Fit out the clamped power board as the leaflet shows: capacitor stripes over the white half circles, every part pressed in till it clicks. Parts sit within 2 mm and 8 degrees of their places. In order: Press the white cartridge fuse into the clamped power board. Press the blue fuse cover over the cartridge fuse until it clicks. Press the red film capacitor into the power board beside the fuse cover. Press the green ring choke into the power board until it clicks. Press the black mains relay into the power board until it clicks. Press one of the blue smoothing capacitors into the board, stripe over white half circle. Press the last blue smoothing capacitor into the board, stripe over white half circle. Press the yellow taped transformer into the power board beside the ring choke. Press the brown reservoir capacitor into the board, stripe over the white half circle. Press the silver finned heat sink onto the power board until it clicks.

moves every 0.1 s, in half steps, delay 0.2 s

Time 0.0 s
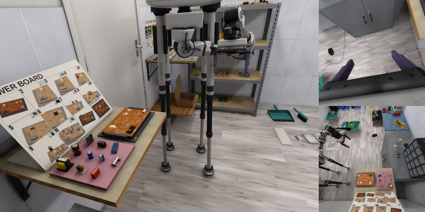C528 R569563430491588454405506531110e621560517

hold
B502503500
B508511500
B515520500
B521528500
B524532500
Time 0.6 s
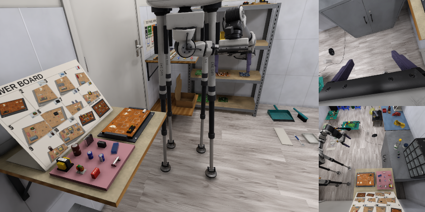C528 R571563428491588454405506531110e622560516

B524532500
B521528500
B515520500
B507510500
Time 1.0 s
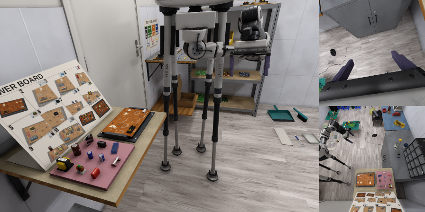C528 R584563415490588454405506531110e633560504

hold
hold
hold
hold
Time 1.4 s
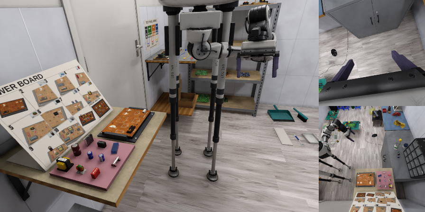C528 R587563412490588454405506531110e638560499

hold
hold
hold
R499500497
R496498494498498504500
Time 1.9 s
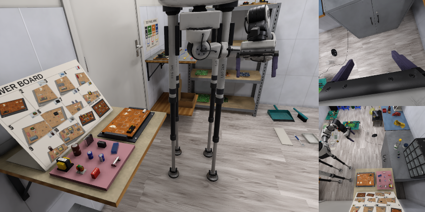C528 R587563412491588454405506531110e638560500

R492496488496494505500
R489494480494492508500
R483494473493490510500e500496485
R479492467492488514500e501500483
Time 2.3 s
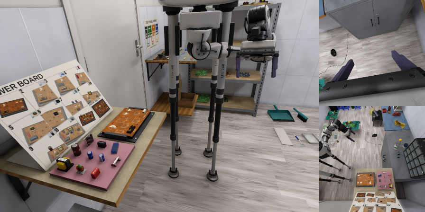C528 R586562410490587452404504528110e638560499

R474488463491486516500e499498476
R471486460490484519500e498502473
R465484455488482523500e499504471
R461482449487480527500e497504466
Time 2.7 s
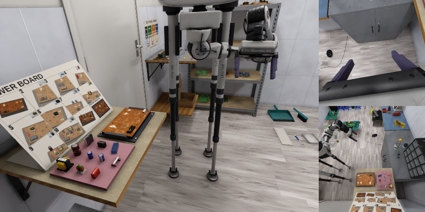C528 R581560403485583446402495519110e638560494

R455476446487480531500e496502464
R449474446488480534500e497506462
R443472444486482538500e492504458
R437468443487482542500e491506455
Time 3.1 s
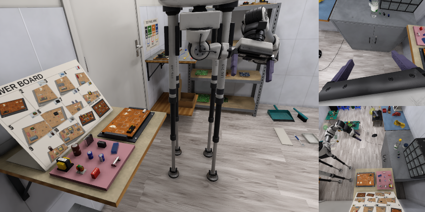C528 R572556392478574436403475506110e638560487

R433464443490482545500e492506453
R427460447490484550500e488504451
R419456451491486553500e485502448
R413454455493490558500e480508444
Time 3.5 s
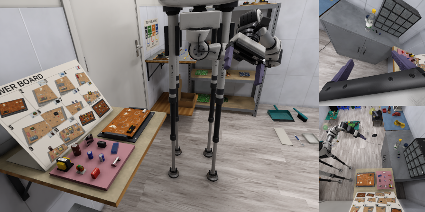C528 R558549380466559427416446496110e636561477

R409450459496494561500e478508443
R404448464498498562500e475506442
R400446471500502563500e476504444
R396444474499506565500e470502442
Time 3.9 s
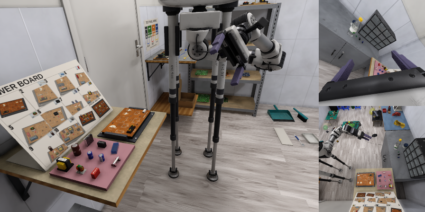C528 R539539370450538422446416493110e632561465

R395444475496512561500e469492444
R395448475489518552500e469476446
R397458483482524538500e474470452
R397470502474532526500e471466455
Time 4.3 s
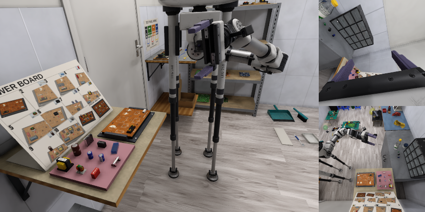C528 R517527364435510425488401497110e626560452

R393472528470540515500e470466457
R386468560470548509500e467466456
R381468593472556505500
R380476619472562499500e454468450
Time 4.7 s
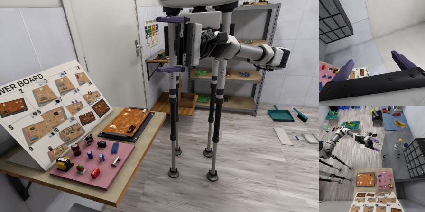C528 R494520366418485445508401515110e620553441

R388492633473564491500e447474450
R400518640478564480500e446474453
R415542636480560470500e442474456
R430562625481556462500e444474459
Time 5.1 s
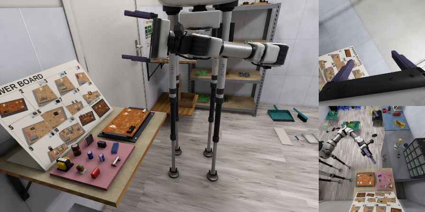C528 R469517392402482491515405529110e610546431

R446580612483550454500e440474462
R461592592481540448500e443480465
R473600569478530443500e440478468
R482600547477522442500e438472472
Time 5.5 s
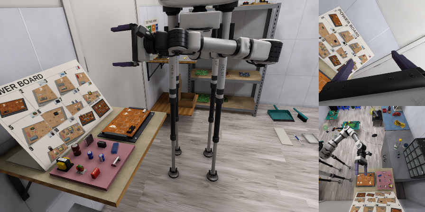C528 R455531418406513530499407537110e598541422

R492598525477514442500e441476475
R498590504474504443500e442478478
R504580486471496446500e447478482
R505566472469488450500e443478485
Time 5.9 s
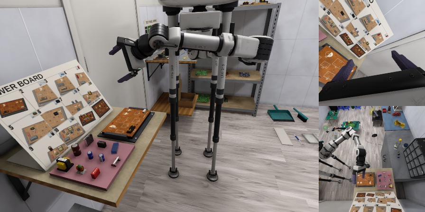C528 R452552426425555537469422554110e585537415

R506552459469482454500e445478487
R507536453467478460500e450478490
R506524450466476466500e456480492
R505512448468474473500e457482495
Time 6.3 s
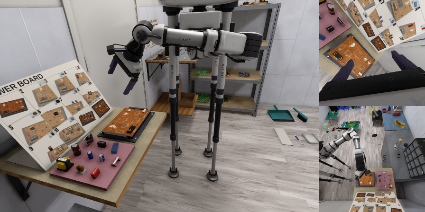C528 R453566419448584515440452563110e573533412

R503502447467472480500e460484496
R501492451469472485500e462486497
R501486457471474488500e464486498
R501482461473476491500e468488499
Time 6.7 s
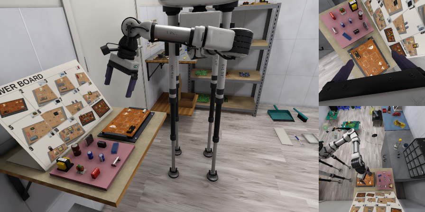C528 R454568408465593485421480558110e564529410

R501480466476478494500e472492499
R501480472480480496500e474492500
R499480476482482497500e480490500
R500482480486484498500e482492501
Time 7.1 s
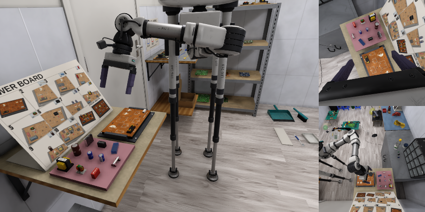C528 R454564400476590463411495545110e557527410

R499486487489488500500e487494501
R499490491491494501500e494498500
hold
R500498500498498499500
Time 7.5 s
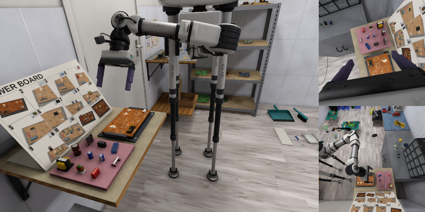C528 R454560396481586452407500536110e553525410

R500500500
hold
hold
hold
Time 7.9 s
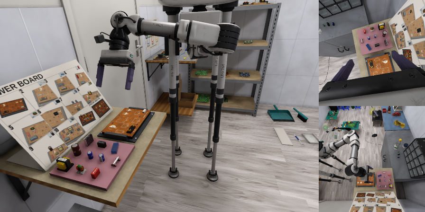C528 R454560395482585450406500535110e553525410

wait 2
R500506494499500502500
R501512487497500503460
R501518477495500502460
R502524468495498502460
R503532456495498502500
R503538447492498503460
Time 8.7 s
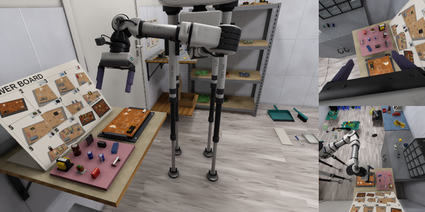C528 R454562393481584448406500535110e554526410

R504546445492498503460
R503554447492500503460
R504560445493500501460
R504562445493498501460
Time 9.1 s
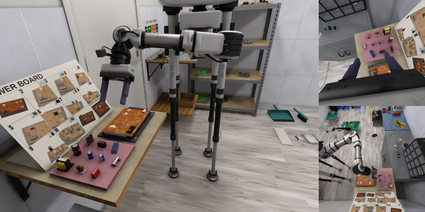C528 R455570383480581444406500534070e557531409

R503564447492498503469
R503562447492498503500
R504558445494498504500
R503554447494498504500
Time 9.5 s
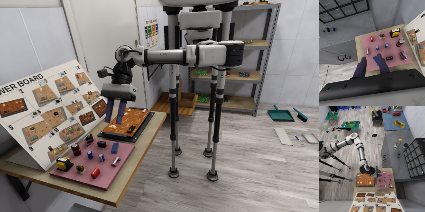C528 R456584371479577440406500533024e558539408

R503546451492500503500
R502538460492500503500
R502530468495498502500
R501524477496498500500
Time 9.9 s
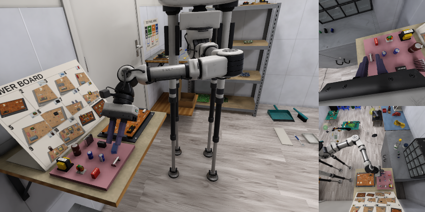C528 R457595360478574436405500532022e559546407

R499516487
R500508494497500501500
R501504498
hold
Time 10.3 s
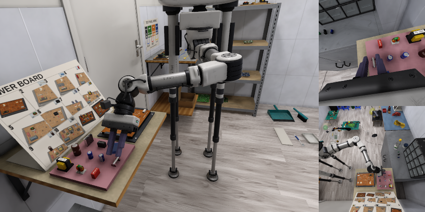C528 R457601354478572434405500531022e558549407

hold
hold
hold
R499506502
R498512504501500498500
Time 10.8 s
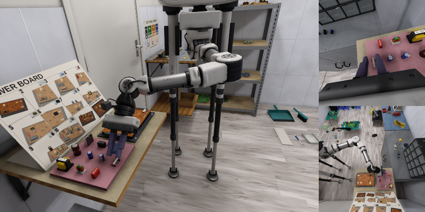C528 R457602354478571433405500531022e559550407

R498516504
R499516502
R500516500
R500514500
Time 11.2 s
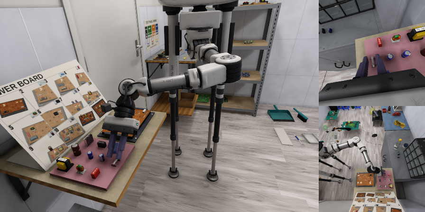C528 R457604355478571433405500531022e558551407

R500510500
R500506500
hold
hold
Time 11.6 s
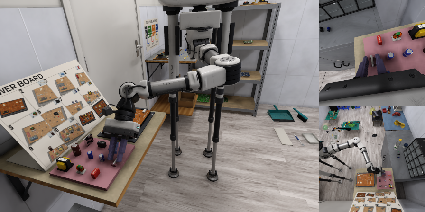C528 R457607355478571433405500531022e558553407

R500500500500500500478
hold
hold
hold
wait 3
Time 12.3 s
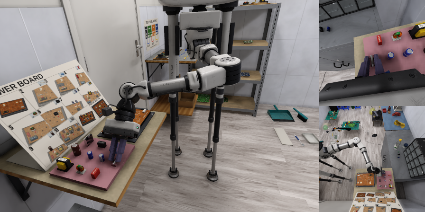C528 R457607355478571433405500531008e558553407

hold
R500492500
R499484502
R502472510
R504466521503500499500
